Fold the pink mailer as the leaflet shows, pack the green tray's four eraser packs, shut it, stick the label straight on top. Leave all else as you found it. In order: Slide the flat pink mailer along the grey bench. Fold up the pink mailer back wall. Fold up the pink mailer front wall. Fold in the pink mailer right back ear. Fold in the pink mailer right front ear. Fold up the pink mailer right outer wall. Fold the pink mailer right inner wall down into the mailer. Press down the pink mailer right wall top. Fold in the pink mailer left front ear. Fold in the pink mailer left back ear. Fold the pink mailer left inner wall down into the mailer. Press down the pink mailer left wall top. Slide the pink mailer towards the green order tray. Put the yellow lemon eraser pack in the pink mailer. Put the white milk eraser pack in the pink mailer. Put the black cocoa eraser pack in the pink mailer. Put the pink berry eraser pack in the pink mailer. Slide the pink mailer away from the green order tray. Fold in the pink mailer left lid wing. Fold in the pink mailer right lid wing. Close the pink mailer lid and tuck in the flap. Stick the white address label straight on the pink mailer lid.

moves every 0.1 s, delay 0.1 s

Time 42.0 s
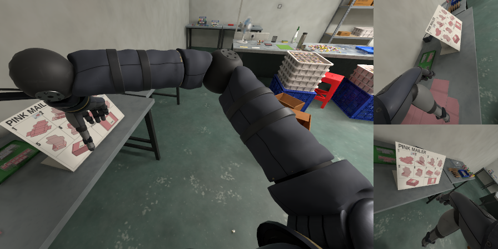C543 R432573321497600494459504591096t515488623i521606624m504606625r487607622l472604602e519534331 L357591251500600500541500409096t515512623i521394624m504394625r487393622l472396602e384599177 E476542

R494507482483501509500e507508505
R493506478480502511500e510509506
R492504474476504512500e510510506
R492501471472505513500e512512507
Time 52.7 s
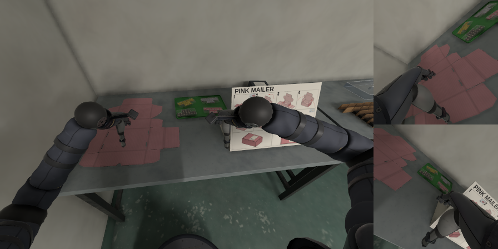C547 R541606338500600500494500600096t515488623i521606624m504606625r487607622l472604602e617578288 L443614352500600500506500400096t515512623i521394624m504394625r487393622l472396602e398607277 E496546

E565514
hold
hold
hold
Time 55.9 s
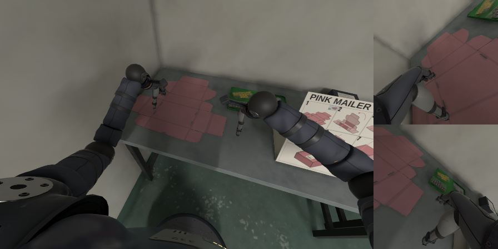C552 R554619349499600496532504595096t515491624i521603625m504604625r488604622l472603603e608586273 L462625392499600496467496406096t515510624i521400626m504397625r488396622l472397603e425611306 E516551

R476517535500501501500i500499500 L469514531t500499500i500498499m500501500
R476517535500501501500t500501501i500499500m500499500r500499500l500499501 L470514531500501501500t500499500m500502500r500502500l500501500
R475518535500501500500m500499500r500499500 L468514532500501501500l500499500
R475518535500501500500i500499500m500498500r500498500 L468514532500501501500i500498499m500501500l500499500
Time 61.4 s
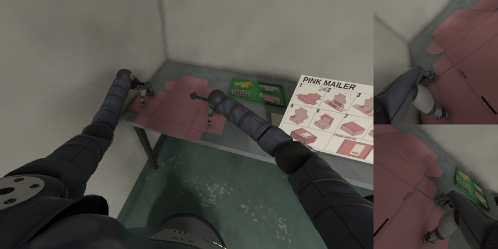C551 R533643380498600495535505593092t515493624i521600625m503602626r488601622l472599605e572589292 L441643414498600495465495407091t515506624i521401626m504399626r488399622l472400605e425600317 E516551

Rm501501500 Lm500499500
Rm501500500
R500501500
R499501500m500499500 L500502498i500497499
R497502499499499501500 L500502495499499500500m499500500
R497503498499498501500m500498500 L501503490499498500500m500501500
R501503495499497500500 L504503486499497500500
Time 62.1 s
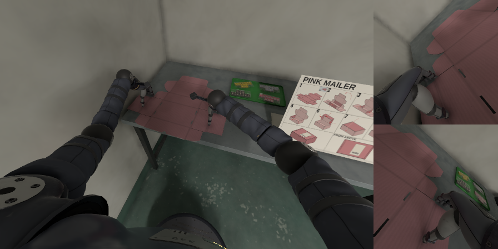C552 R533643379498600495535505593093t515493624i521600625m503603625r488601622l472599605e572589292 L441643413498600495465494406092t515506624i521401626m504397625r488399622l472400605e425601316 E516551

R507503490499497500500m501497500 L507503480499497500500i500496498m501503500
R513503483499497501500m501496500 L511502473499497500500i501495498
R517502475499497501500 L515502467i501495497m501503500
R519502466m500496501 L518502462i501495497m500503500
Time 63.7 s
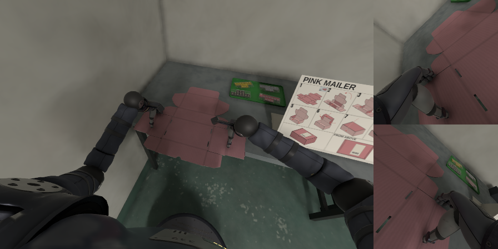C552 R551643347498600495529505595092t515493624i521601625m504600625r488601622l472599605e604596270 L459643375498600495470495405092t515506624i521398624m504401625r488399622l472400605e418621288 E516551

Li500505502m501500500
R501501500 L500501501i500505502
R501497503 L499497505i500505502
R501487504 L498487507i500505501m501499500
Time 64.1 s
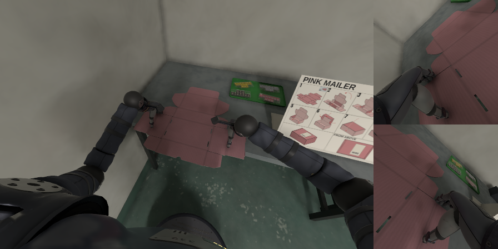C551 R551643347498600495529505595091t515493624i521600626m504599626r488601622l472599605e604596270 L459643376498600495470495405091t515506624i521400626m504401625r488399622l472400605e418621289 E516551

R501472504i500499500m500501500 L498472505i500502500m500499500
R498468497503499499500i500500499m501501499 L498468503499499499500i500499499m499500500r500501500
R492480488510497496500 L498479502496496497500i500497499m499500500
R486494481515496494500e507504489 L498490503494494496500t500499500i500498499m499501500r500501500l500501501
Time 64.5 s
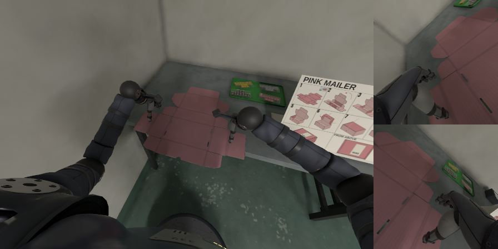C552 R551633347499600498529502596091t515494624i521599626m504600626r488601622l472599605e605593271 L458633377499600493471493405090t515506624i521403626m504400625r488400622l472400605e418618294 E516551

R484499478517495494500i500501500 L498495504494494496500m500501500r500501500
R484498479517494494500 L498496503494494495500t500498501i500501500r500502500
R484499478516494494500 L498495503494494495500m500501500
R484499478517495494500 L497495504494494496500t500498500m500502500l499500500
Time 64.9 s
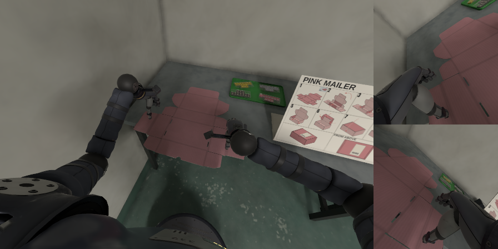C552 R545632340507598520521479595092t515493624i521600625m504600625r488601622l472599605e607596266 L457631378506599485478487403089t515505624i521402625m504401625r488401621l473402606e420616297 E516551

R484499479517495494500 L498495504494494496500i500501500
R484499479517495494500e497511492 L498496504494495495500t500499500m500501500r500501500
R483499479517495494500 L498496504494495495500t500493501i500505500m500502500l500499500
R483499479517494494500 L498496504494494495500t500498500i500501500m500501500r500502500
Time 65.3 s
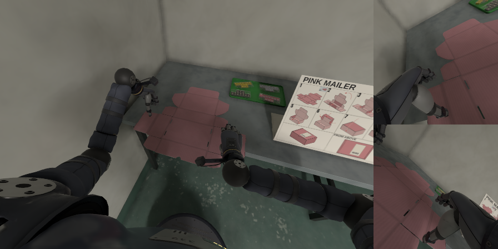C552 R538631331513589545511454588092t515493624i521600625m504600625r488601622l472599605e606602261 L457629380514596477485479403085t516503624i521403625m504403625r488402621l472404606e422614301 E516551

R484499479516494494500 L499496504494494496500t500494501i500502501m500501500
R484500480517495494500 L499497504494494496500t499501500i500501500r500502500l500501500
R483500480517495494500e491511495 L498497505494494495500t499502500i500501500m500501500
R482501480517495494500e490510497 L498498505494494495500t500502500i500498500l500501501
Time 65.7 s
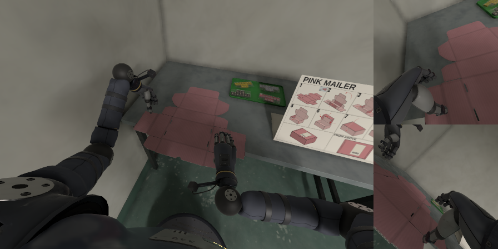C552 R530630322516571569498431572092t515493624i521600625m504600625r488601622l472599605e604607257 L456627382525592469493470405079t515499625i521406626m504404625r488404621l472404606e424612305 E516551

R481501480517495494500e488511497 L498498505494494496500t500494500i500501500m500502500r500501500
R477503480517495494500e484514498 L499498504493494496500t500502500i500499500m500501500l500501501
R471506482517495494500e478516501 L500498505494495495500t500494500i500505500m500502500r500501500
R464511484517494494500e470518503 L500498506494495495500t500502499i500500499r500502500l501500500
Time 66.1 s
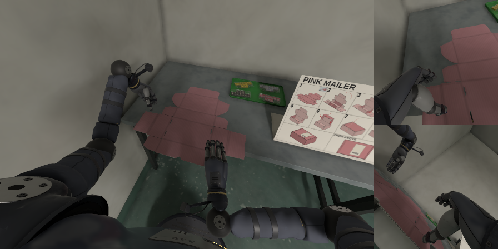C552 R521630314516550585486416552092t515493624i521600625m504600625r488601622l472599605e599612256 L456626383534586463499461408078t515499625i521406626m504406625r488405621l472404607e426610308 E516551

R458516488518495495500e462519505 L500499506494494496500t500495500i500502500m500502500l500501500
R457519496517495496500e458517507 L500500506494494496500t500502499l500501501
R460518506516495496500e460515502 L500501506494495495500t500496500i500503500m500502500
R465516518515496496500e464512501 L501501506493494495500t500501500i500501500r500502500l500501501
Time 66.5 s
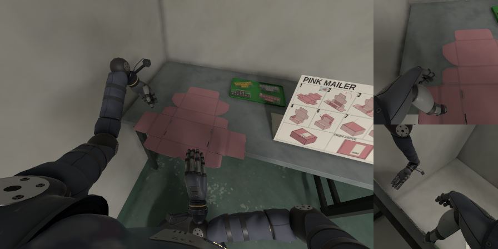C552 R504636311511525596477406527092t515493624i521600625m504600625r488601622l472599605e583620258 L457625386543580458503453412074t515497625i521408626m504407625r488407621l472405607e428607311 E516551

R471514530513496496500 L502501506493494495500t500496500i500501500m500502500
R479508531510496496500 L503501506494495496500t500501500l500501500
R489497519507497497500 L503502507494495496500
R497486506505498498500 L504503507494495495500t500500499r500501500
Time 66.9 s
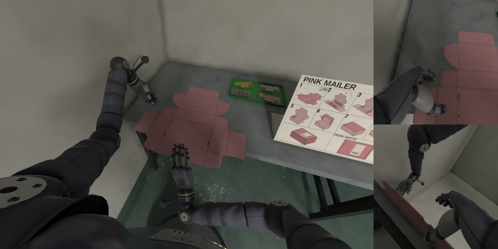C552 R492639322507506600470405508092t515493624i521600625m504600625r488601622l472599605e568623261 L458625388552572454506444418071t515495625i521409626m504409625r488409621l472408608e430604314 E516551

R502476502503499498500 L505503506494494495500t500495500i500502500m500502500
R503469503501499498500 L505503506494494495500t500499500i500500499m500501500r500502500l500501501
R502466504 L505504507493495495500t500501500i500501500m500501500l500503501
R501466504500500499500e513488511 L505504507493495496500t500502500i500501500m500501500r500502500l500502501
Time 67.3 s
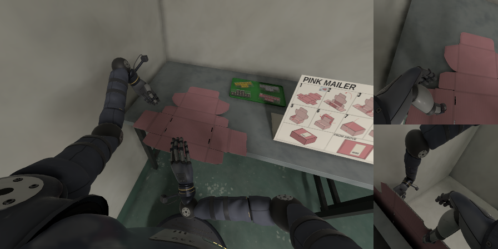C552 R492628324505502600468405504092t515493624i521600625m504600625r488601622l472599605e571620265 L460626391561563453508435424068t515493625i521410625m504411625r488410621l472408608e433601318 E516551

R501466505500500499500e511487512 L506504506494495496500
R501466505499499499500t499501501e511488511 L508504505494495495500t500498500r500502500
R501466505e510489509 L509504505494495495500t500493500i500503500m500502500
R502467505500500499500e509490509 L510504505493495495500t500499500i500501500m500501500l500501500
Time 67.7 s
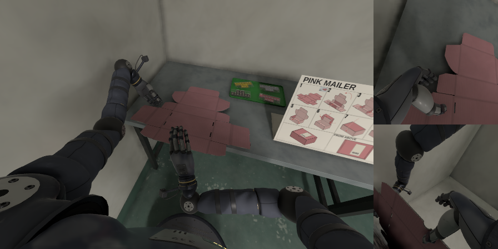C552 R492614326504504600466406505092t515493624i521600625m504600625r488601622l472599605e577615269 L463628394569554451508427432067t515494625i521412625m504411625r488412621l472410609e435597321 E516551

R501468504500500499500e507490509 L512504504493494494500t500492500i500505500m500503500
R500476503 L519504503492494493500t500499500i500501500m500501500r499502500l500502500
R500491501t500502500 L529502501490493491500t500494500i500503500m500502500
L537502498488493489500t500501500i500501500r500503500l500503500
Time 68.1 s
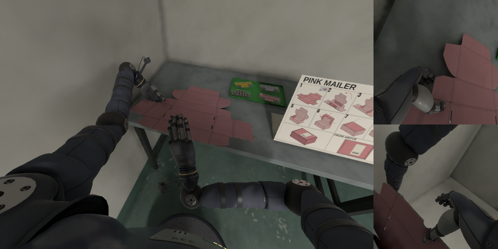C552 R493602327504504600465406505092t515493625i521600625m504600625r488601622l472599605e580611273 L471629395578541452506419442059t515488625i521415625m504414625r488413621l472412609e438593323 E516551

R501499500 L540505493487493489500t500496500i500503500m500502500l500502500
R501502500 L533506491490494490500t500503500i500501500m500502500
R500518498 L517505494494496494500m500502500
R499533496501500500500t500500499 L504503498497498497500
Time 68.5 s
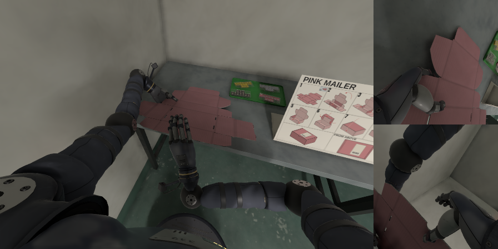C552 R493603327504504600465406505090t515495625i521600625m504600625r488601622l472599605e580611272 L485630393586522454499411455055t515486625i521417625m504415625r488416621l472414609e445594323 E516551

R498539495502500500500e490510492
R499532496
R499516498 L499499501
Rt500500501
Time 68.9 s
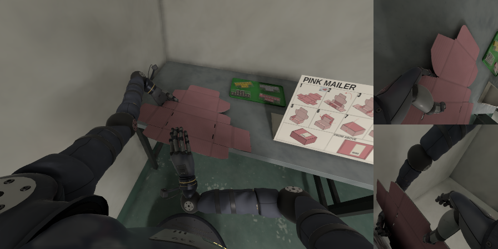C552 R493618326505502600465406503091t515494624i521600625m504600625r488601622l472599605e576615269 L486631393587518455497410457058t515489625i521417625m504416625r488416621l472414609e445594323 E516551

R500500500500500500500 L500499500
hold
hold
R500516498501500500500
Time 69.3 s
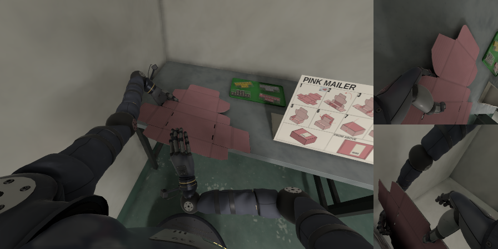C552 R492618326505502600466406503092t515493624i521600625m504600625r488601622l472599605e576616269 L486631393587518455497410457058t515489625i521417625m504416625r488416621l472414609e445594323 E516551

R500532497 L500500500
R499540496501500501500
R499540496502500501500 L499499500t500499500r500503500l500503500
R499539496t500499500e481510492 L500500500t500500499r500501500l500501500
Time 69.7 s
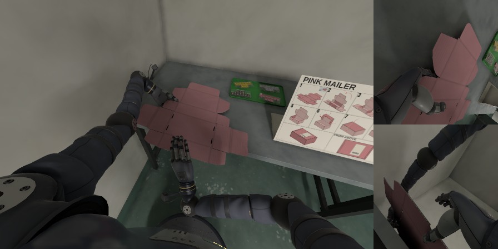C552 R492629325505500600466406502091t515494625i521600625m504600625r488601622l472599605e572619266 L486631393587518455497410457058t515489625i521416625m504416625r488416621l472414609e445594323 E516551

R498535493 L501500500t500500499i501501500l500499500
R494524479494501496500 Lt500501500l500498500
R491513465488501491500
R493497470485501488500 L500499500i500502500
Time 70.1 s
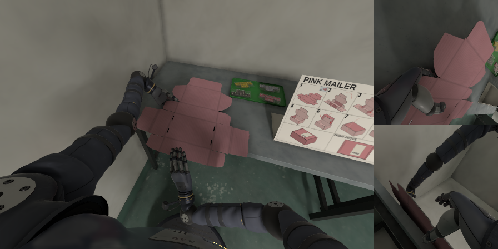C552 R491643320505502600464407503092t515493624i521600625m504600625r488601622l472599605e566624260 L486631393587518455497410457058t515489624i521416626m504416625r488417621l472414609e445594323 E516551

R496484484485501487500
R498475497486501487500e521491506
R500472505486500487500e519488511 L500501500
R503474512487500487500e518486513
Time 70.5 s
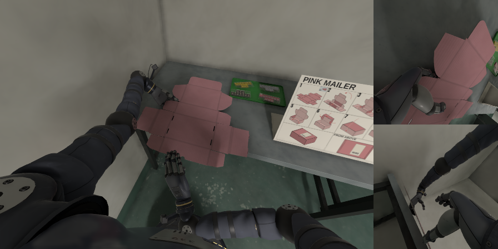C552 R489638312510525596446420526092t515493624i521600625m504600625r488601622l472599605e575623259 L486631393587518455497410457058t515490624i521417626m504416625r488417621l472414609e445593324 E516551

R506477518487500487500
R510484527487499486500
R513490535487499486500e515478521
R515494540487499487500e513475525
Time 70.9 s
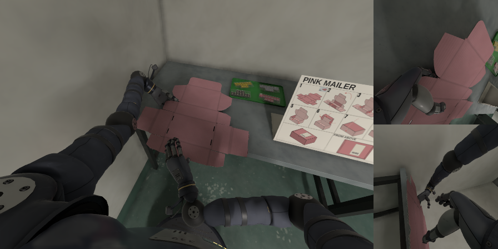C552 R492630321516541590431439540092t515493624i521600625m504600625r488601622l472599605e582617265 L486631393587518455497410457058t515490624i521417626m504416625r488417621l472414609e445593324 E516551

R515497542487499487500e511473525 Li499501499
R516504545487499487500e509472524
R517511547487499488500e505472523
R517517548488499489500e501474521
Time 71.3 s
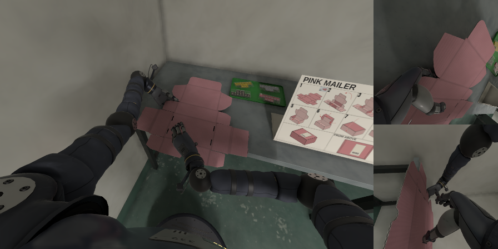C552 R499631340524553581421462548092t515493625i521600625m504600625r488601622l472599605e586605275 L486631393587518455497410457058t515490624i520418625m504416625r488417621l472414609e445593324 E516551

R515521545489499490500e497478518 Lt500499500m500501500
R511519530491500492500e494484514 L500500500503501499500i501500501
R505515514493499493500e494490510 L499500500507503499500i501501501r500503500l500503500
R501513505494499494500 L499500500509505499500i501501501r499500500l500501500
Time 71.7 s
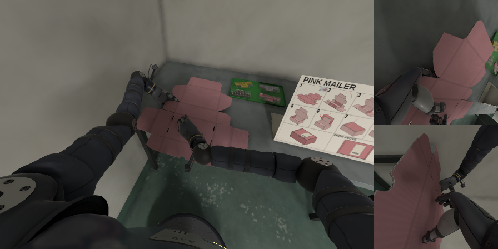C552 R505639355532561573417481552092t515493624i521600625m504600625r488601622l472599605e585596283 L486631393587519455496411455058t515489624i521417625m504417625r488417621l472414609e445594323 E516551

R501514502495500495500t500501500 L500499501509506498500t500499500i500501500r500503500l500503500
R501516500495500495500 L503500499508507498500i500502500r500499500l500499500
R501517499495500496500t505502500 L506500497508508497500
R501515499496500497500t507502500 L504498495510508495500i500506500l500498500
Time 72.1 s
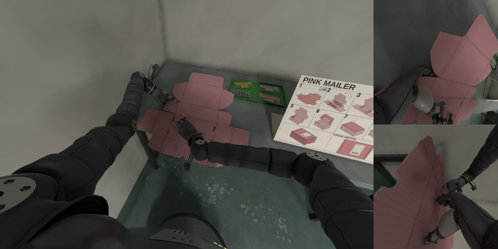C551 R505643356536563569415492552093t509492624i517601625m504600625r488601622l472599605e583594286 L486632393583523449489418444059t515489624i521413625m504416626r488418621l472416609e445594324 E516551

Rt509502501i504499501 L500495492513508493500i500507500m500502500
Rt511502502i506499501 L499494489514509491500i500509500
Rt512503502 L499495487514510491500t500498500i500503500m500501500r500502500
Rt514503502i507499501 L498495486514510491500t500494499i500504500m500502499
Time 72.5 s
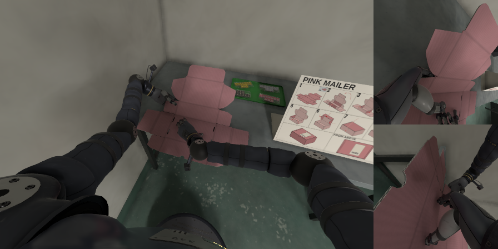C551 R505644356536563569415493552093t508492623i515601625m504600625r488601622l472599605e582594287 L486630389579525444474431432059t515489624i521413625m504415626r488417621l472415609e445599320 E516551

Rt515503502i508499501 L497495486514509491500t500489499i500505500m500504499r500501500l500501500
Rt516503502i508498501 L496495486514509491500t500488499i500507500m500505499r500502500
R502510499498500500500t516503501i508498500 L496496487514509492500t500506501i500505500m500504500r500501500l501500500
Rt517503501i509498500 L496497488514510492500i500504500l500499500
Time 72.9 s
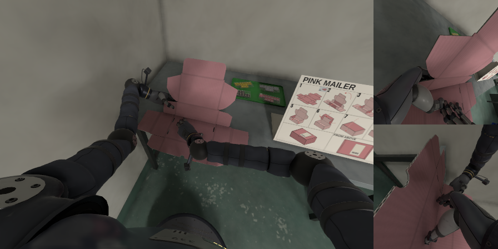C551 R505644356537563568414494551092t511493624i518601625m504600625r488601622l472599605e582594287 L484628384575529440458452423048t515478624i521415625m504415625r487416621l472416609e444606315 E516551

Rt517504501i508497501 L495499488513510491500i500504500
Ri508497501 L494501487513509491500t500504500m501504500r501501500
Rt516505500 L494502485514509491500i501505500
Rt517505500i507496501 L493504482514510491500
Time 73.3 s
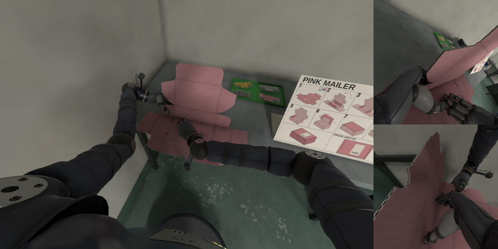C551 R505644357536563568414494551093t513492624i521601625m504600625r488601622l472599605e582593287 L482628379571533437445471422058t515489625i521416625m504416625r487417621l472415609e442609313 E516551

L492507481513509492500
Rt517505501 L493510482509507493500m500504500
Rt517506501i505495501 L494511485505505495500
Rt517506502i505495502 L498506495500502498500i499498500
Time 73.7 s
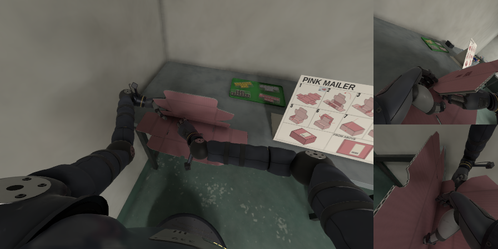C551 R505644357537563568414494551094t514492623i522602625m504600625r488601622l472599605e582593287 L478631371567537436433494426055t515489625i522420625m504417626r488415621l472415609e441613309 E516551

Ri504494502 L502500508496498501500m500503500r499504501
L506498523490494504500
Rt517506501 L508498532488492505500i500499500
L506499524491494503500
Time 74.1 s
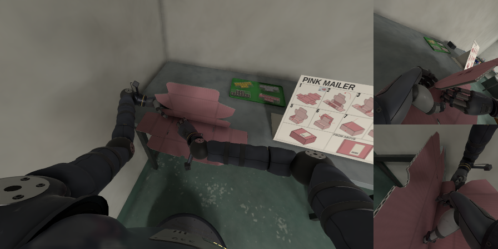C551 R505644357537563569414494551093t514493624i522601625m504600625r488601622l472599605e582593287 L480630377570534437437487424055t515489625i521418625m504420626r488418622l472415609e441611311 E516551

Rt518506501 Lm500500499r500499499
Rt518507501i504494501
hold
Ri503493501 Lm499500500
